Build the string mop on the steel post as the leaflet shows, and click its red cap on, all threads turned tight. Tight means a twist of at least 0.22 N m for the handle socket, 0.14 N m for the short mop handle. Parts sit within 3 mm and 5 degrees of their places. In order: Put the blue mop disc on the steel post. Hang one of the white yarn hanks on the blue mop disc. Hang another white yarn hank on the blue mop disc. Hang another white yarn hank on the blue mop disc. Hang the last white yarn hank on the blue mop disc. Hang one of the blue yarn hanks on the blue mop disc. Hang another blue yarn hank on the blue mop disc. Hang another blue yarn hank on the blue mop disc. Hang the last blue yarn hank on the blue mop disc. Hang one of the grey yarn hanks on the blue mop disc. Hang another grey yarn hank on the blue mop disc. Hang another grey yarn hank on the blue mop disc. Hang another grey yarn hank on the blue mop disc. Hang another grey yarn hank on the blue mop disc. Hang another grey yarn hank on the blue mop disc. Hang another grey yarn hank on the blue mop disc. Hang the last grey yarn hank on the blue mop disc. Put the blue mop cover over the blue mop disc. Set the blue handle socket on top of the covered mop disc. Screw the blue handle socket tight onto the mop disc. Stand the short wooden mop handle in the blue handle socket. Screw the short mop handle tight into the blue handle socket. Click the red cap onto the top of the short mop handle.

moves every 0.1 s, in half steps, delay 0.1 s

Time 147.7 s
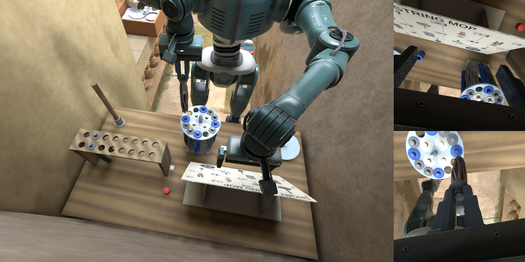C560 R492605357500600500400500502012e427546395 L532619288500600500401500514110e581571344

R510526505
Re502498499
hold
hold
R498520501
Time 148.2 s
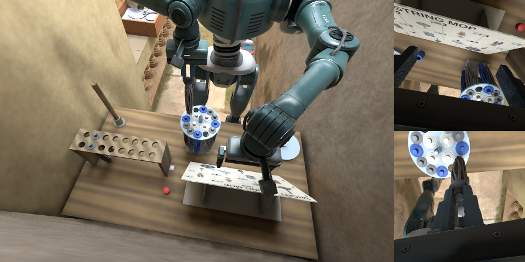C560 R495609358500600500400500502012e428546393 L532619288500600500401500514110e581571344

R498542501
R498568501
R500584500e503528479
R500600500e505534475
R501606502e505544471
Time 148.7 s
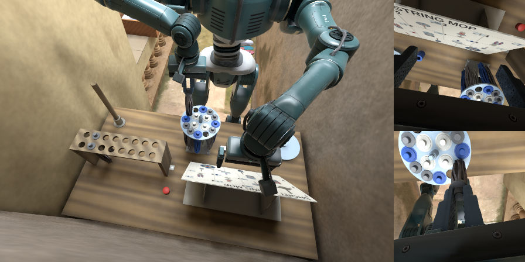C560 R494622358500600500400500502012e428551389 L532619288500600500401500514110e582571344

R501608502e508548469
R501602502e511544469
R501578502
R501554502
R498528501
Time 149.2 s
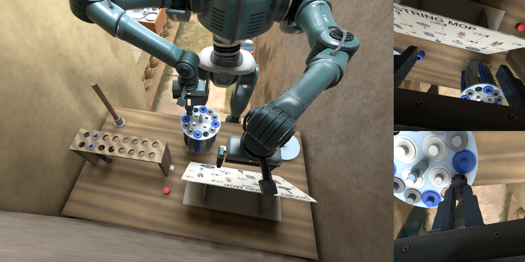C560 R495649358500600500400500501012e430562382 L532619288500600500401500514110e582571344

hold
hold
hold
R501508497
R500518496
R499524498
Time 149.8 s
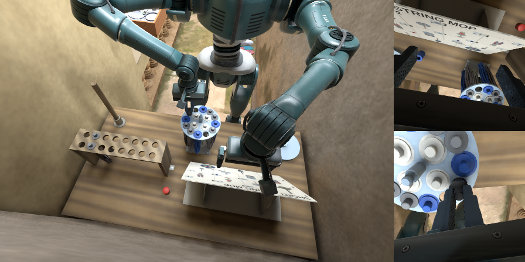C560 R495652358500600500400500501012e430564381 L532619288500600500401500514110e582571344

R500524500
hold
R503514501
hold
hold
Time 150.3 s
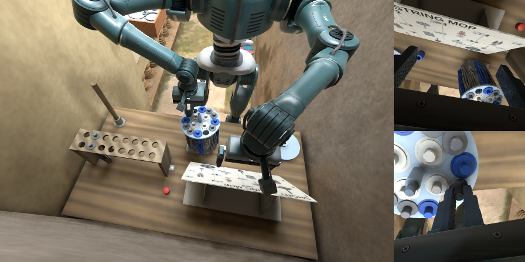C560 R494655358500600499400500502012e431566380 L532618288500600500401500514110e582571344

hold
hold
R504496500
R503482498
R503472498
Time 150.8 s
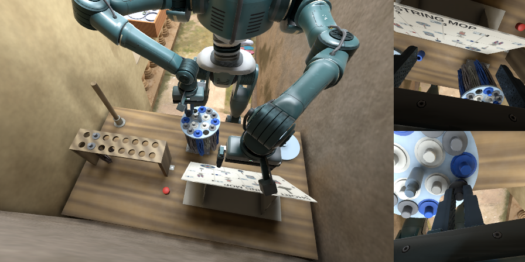C560 R494654358500600500400500502012e431566380 L532619288500600500401500514110e582571344

R500468500
R501478502
R500492500
hold
hold
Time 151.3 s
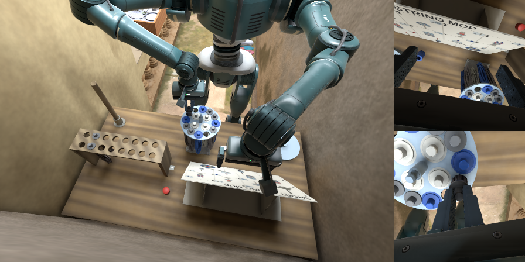C560 R494649358500600500400500501012e430563382 L532619288500600500401500514110e582571344

hold
hold
hold
hold
hold
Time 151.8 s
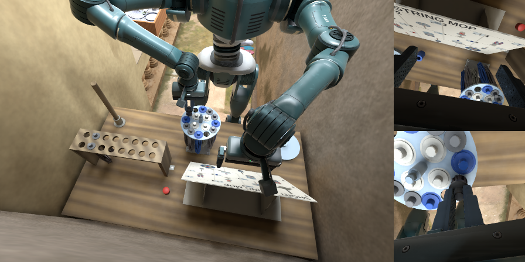C560 R494649358500600500400500501012e430564382 L532619288500600500401500514110e582571344

hold
hold
R500502500
R499510498
R499518498
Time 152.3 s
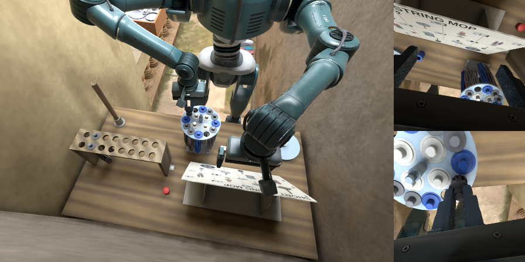C560 R494649358500600500400500501012e430564382 L532619288500600500401500514110e582571344

R499524498e507506493
R500524500
R500524500
R502522499
R503516498
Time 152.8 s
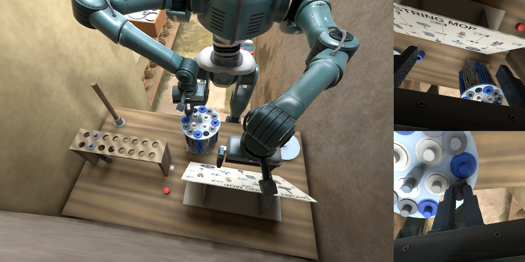C560 R494654358500600500400500502012e431566380 L532619288500600500401500514110e581571344

R502508499
hold
hold
hold
hold
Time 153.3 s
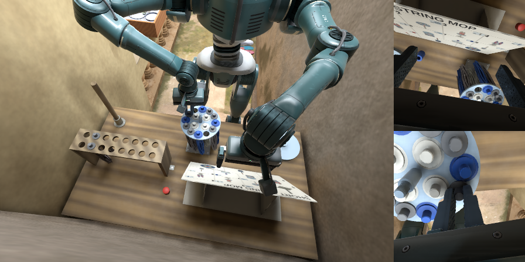C560 R494657358500600500400500501012e431567380 L532619288500600500401500514110e581571344

R502500499500500500510
R502500499500500500508
hold
hold
R498496501
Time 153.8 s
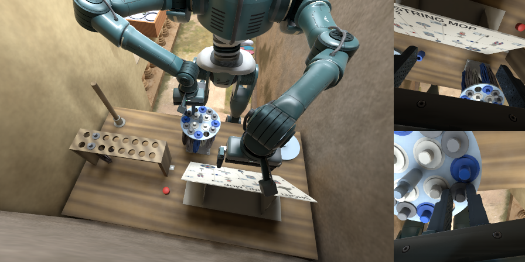C560 R494657358500600500400500501020e432567379 L532619288500600500401500514110e581571344

R497476499
R493458497500500500509
R476456492500504500500
R448466486500510500500
R419484478500516500500
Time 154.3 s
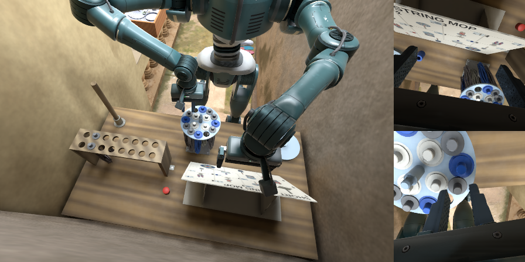C560 R492650357500600500400500502029e429564383 L532619288500600500401500514110e581571344

R401498471500518500500e450506558
R392506469502520499500e452516559
R391504468500522500500e453530561
R390506469501522502500
R390506469501520502500
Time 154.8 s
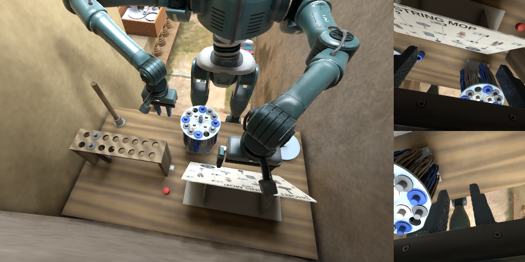C560 R470648351501600500401501517029e416567398 L532619288500600500401500514110e582571344

R391504468500520500500
R390504469498522501500
R390504469498522501500
R392506469499520503500
R391506468501520502500e500502500
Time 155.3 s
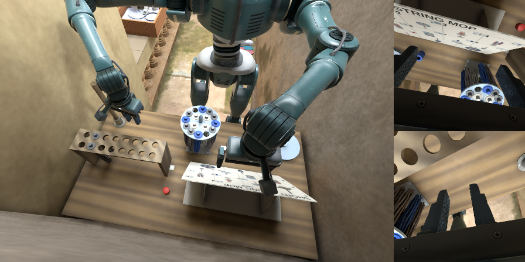C560 R441649343501600500407501536029e410572408 L532619288500600500401500514110e582571344

R391504468500522500500
R391504468498522501500
R398508470498520501500
R417520475498516501500
R441532483501510502500
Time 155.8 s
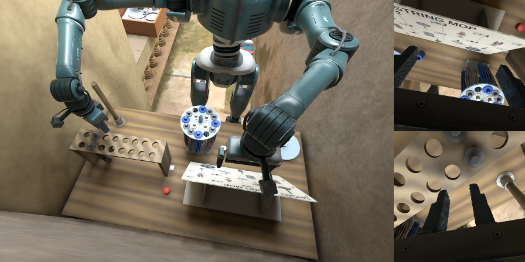C560 R410651335501600500416501554029e411574406 L532619288500600500401500514110e581571344

R470540491501506502500
R491538497
R499524498498500501500
hold
hold
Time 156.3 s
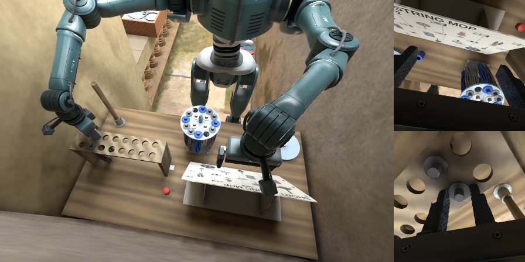C560 R402659332500600501419500559029e412578402 L532619288500600500401500514110e581571344

hold
R500504500
R500506500500500500471
hold
R500502500
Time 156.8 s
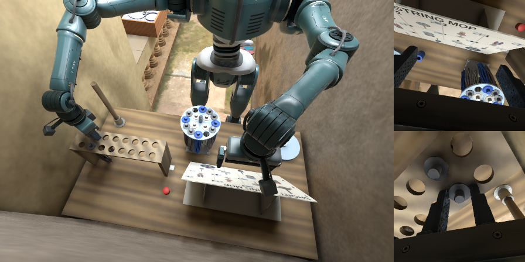C560 R402660332500600500419500558030e412579402 L532619288500600500401500514110e581571344

hold
R500504500
hold
R500500500
R500484500
R500460500
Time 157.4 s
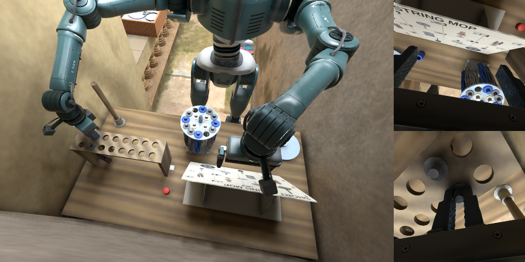C560 R402660332500600500419500558012e412579402 L532619288500600500401500514110e581571344

R500430500e496468512
R500408500
R500396500
R499392498
R499390498
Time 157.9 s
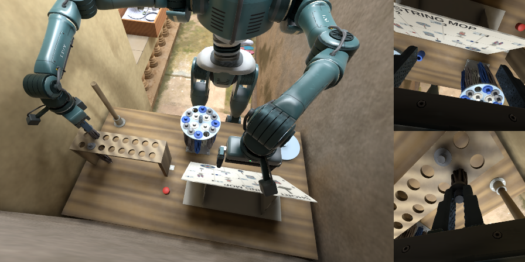C560 R402641332500600500419500558012e411571405 L532619288500600500401500514110e581571344

R500390500
R502392499e510460501
R507396500500498500500e511458495
R531412499500494500500
R558436501500490500500
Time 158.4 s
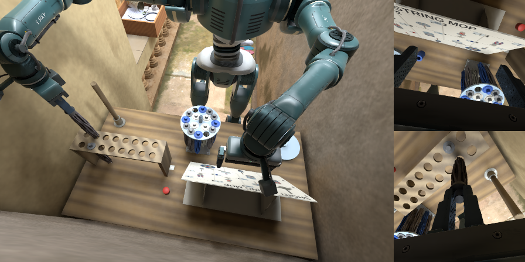C560 R402613332500600500419500558012e413562406 L532619288500600500401500514110e581571344

R584464501501486502500
R601486502502484499500
R608498502502484499500
R608500502502482499500e511486488
R608498502500482500500e515480483
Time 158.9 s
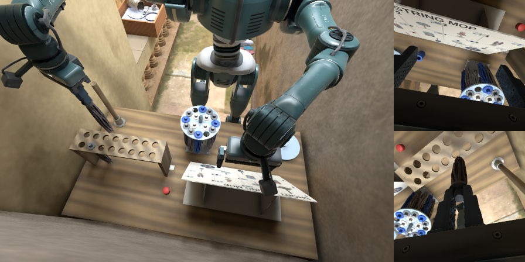C560 R424604332500600500412500548012e414558406 L532619288500600500401500514110e581571344

R609498504499482498500e518480479
R611498503499482498500
R608498502501482497500
R608498502502482499500
R608498502500482500500
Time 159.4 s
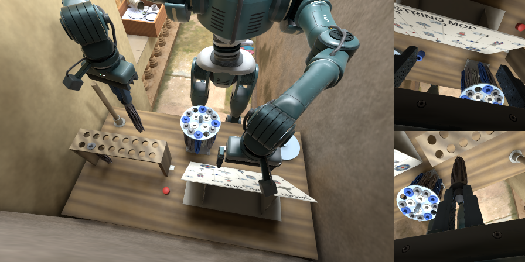C560 R450603333500600500406500534012e419553400 L532619288500600500401500514110e582571344

R610498501500484500500e542478459
R608498502499484498500e547476458
R608498502499482498500e551478458
R609498504500482500500e556484454
R610498501502482499500e562486453
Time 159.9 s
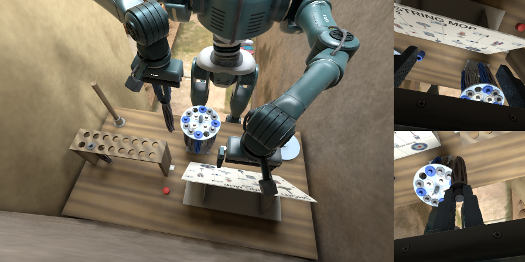C560 R481603333500600500402500518012e431548389 L532619288500600500401500514110e582571344

R607498500502482499500e565488456
R598506501499484498500e563492462
R585516503499488498500e557498466
R556526502499492498500
R529532501
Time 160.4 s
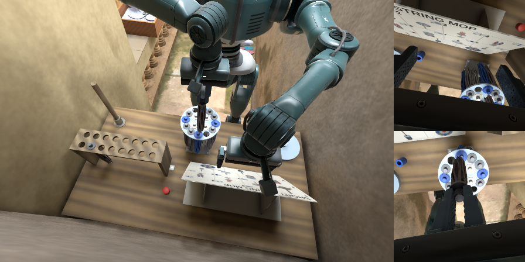C560 R507604333500600500400500503012e447545378 L532619288500600500401500514110e581571344

R510522501500498500500
hold
R500500500
hold
R499504498
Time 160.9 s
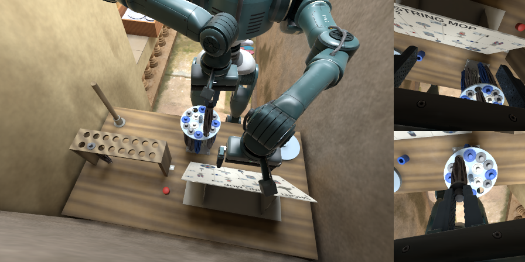C560 R511608333500600500400500501012e450547375 L532619288500600500401500514110e581571344

R499516498
R501532497
R502548499
R500560500
R500578500
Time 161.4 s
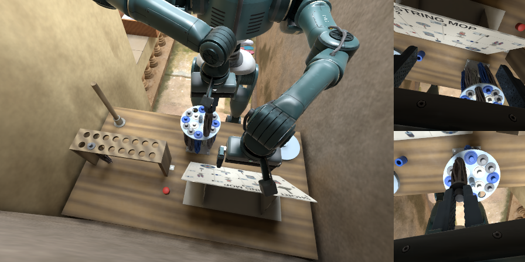C560 R512616333500600501400500501012e450549374 L532619288500600500401500514110e582571344

R500590500e502534485
R500596500e504538483
R500596500e505542482
R498592501e506540484
R498582501
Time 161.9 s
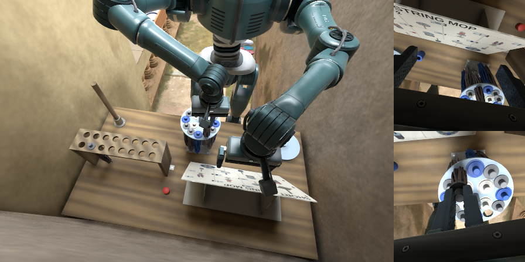C560 R511640333500600501400500501012e450559369 L532619288500600500401500514110e582571344

R500562500
R500544500
R500522500
hold
hold
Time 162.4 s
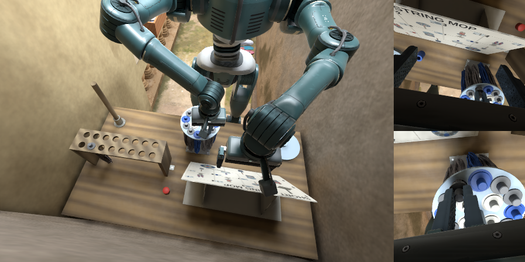C560 R511652333500600500400500501012e452567367 L532619288500600500401500514110e582571344

R500508500
R500518500
R500524500
R498522501
R497514499
hold
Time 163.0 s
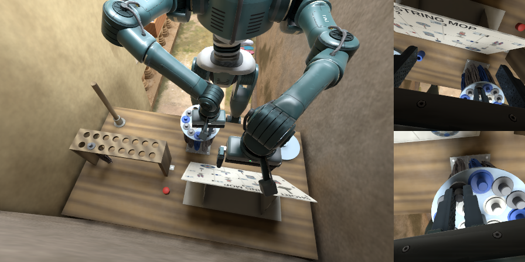C560 R511656333500600500400500501012e452569366 L532619288500600500401500514110e582571344

hold
hold
hold
hold
R502500499500500500510
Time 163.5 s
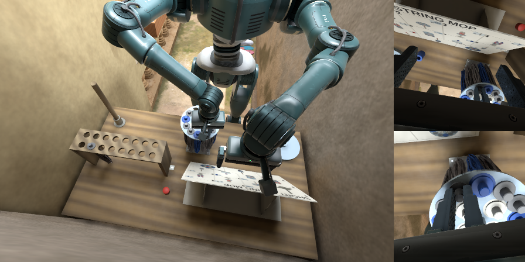C560 R511657333500600500400500501012e452569366 L532619288500600500401500514110e582571344

R502500499500500500508
hold
hold
R498494501
R498476501
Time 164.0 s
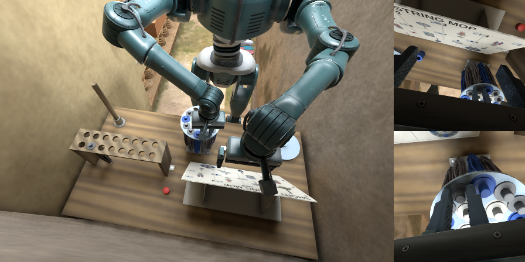C560 R511657333500600500400500501020e452569366 L532619288500600500401500514110e582571344

R490460499500502500509
R469458496500506500500
R445468492500510500500
R418486491500512500500
R401498490500516500500e437494538
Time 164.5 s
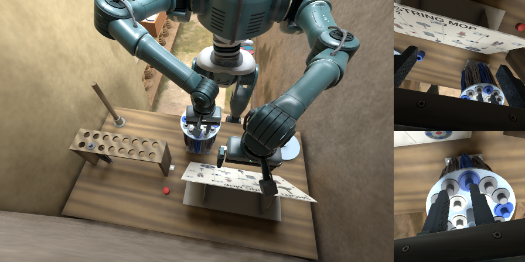C560 R505649332500600500400500505029e447565369 L532619288500600500401500514110e582571344

R393504488500516500500e435496544
R394504487500516500500
R394504487500518500500
R393502488500518500500
R393502488501516502500
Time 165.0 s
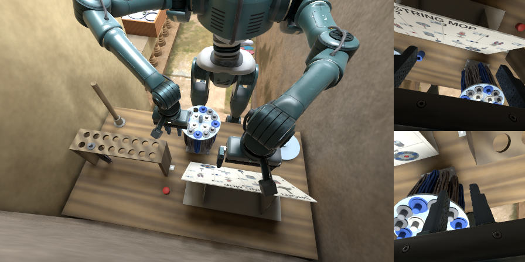C560 R478649329501600500402501519029e431566380 L532619288500600500401500514110e582571344

R393504488501516502500
R394504487500518500500e468506535
R394504487500518500500e473506532
R394502487498516501500e477510527
R393504488501516502500e480512525
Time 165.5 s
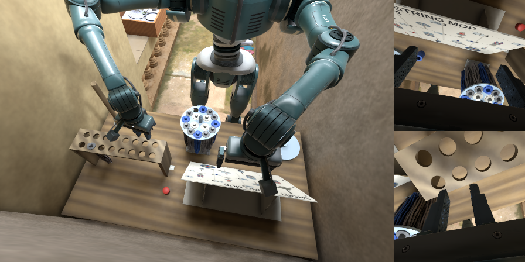C560 R450649326501600500406501534029e421568390 L532619288500600500401500514110e582571344

R393504488500518500500
R394502487500518500500e485526517
R394504487499516503500
R394504487499516503500
R396502486498516501500
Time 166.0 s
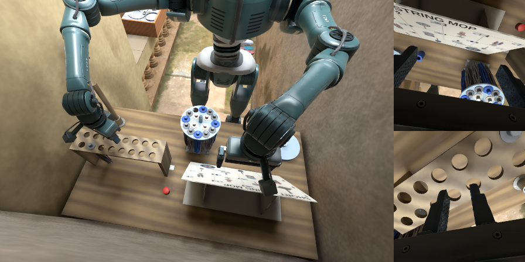C560 R422650324501600500412500548029e417573395 L532619288500600500401500514110e582571344

R405508489500516500500
R428522492500512500500
R455536493498506501500
R480540494
R494534499
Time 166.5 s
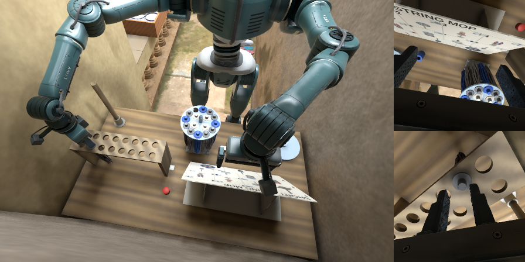C560 R402654322501600500418501558029e419580392 L532619288500600500401500514110e582571344

R500518500
hold
hold
R500502500
hold
R500502500500502500471
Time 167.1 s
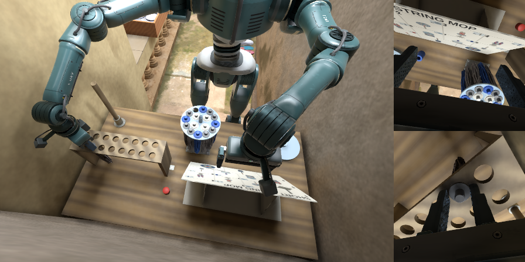C560 R400659321500600500419500558029e419582391 L532619288500600500401500514110e582571344

hold
hold
hold
hold
hold
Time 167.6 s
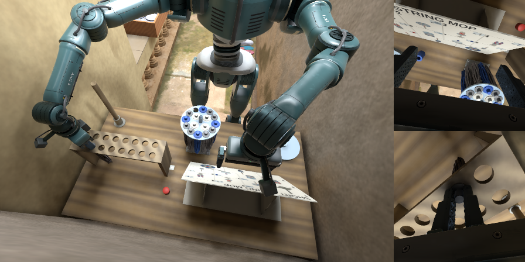C560 R400659321500600500419500559013e419582391 L532619288500600500401500514110e582571344

R500490500
R500472500
R500444500
R500418500
R500400500
R500394500e499450510
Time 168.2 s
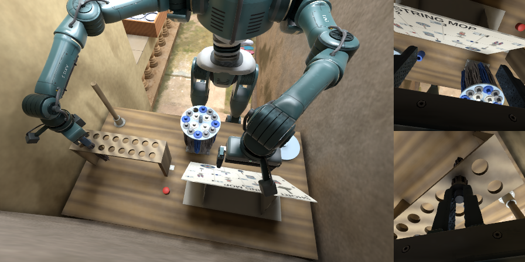C560 R400649321500600499419500559012e418577393 L532619288500600500401500514110e582571344

R500392500502498499500
R500392500
R502392499
R502392499
R516402506501498502500
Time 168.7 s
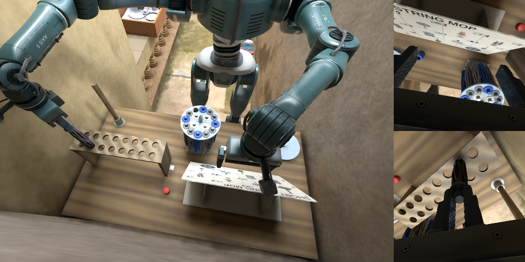C560 R400624322501600500419501558012e419566394 L532619288500600500401500514110e582571344

R539422516501494502500
R565450527500488500500
R585476536500484500500e480478546
R595494541502484499500
R601500542502482499500
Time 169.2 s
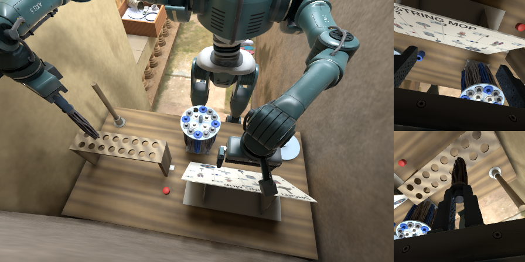C560 R412603326499600500415500552012e417558401 L532619288500600500401500514110e581571344

R602500544501482497500
R602500544501482497500
R601500542501482497500
R601502542502482499500e502488506
R601500542502482499500e508482497
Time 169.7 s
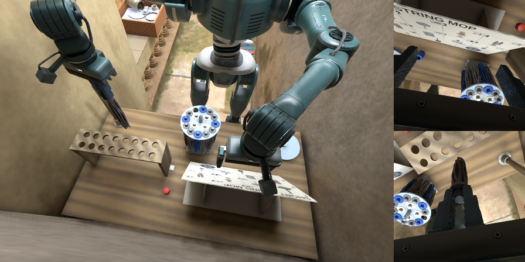C560 R436603336500600500408500539012e414557408 L532619288500600500401500514110e581571344

R604500543502482499500e510482494
R602500541501482497500e513484487
R602500541502482499500
R601500542502482499500
R601500542500482500500
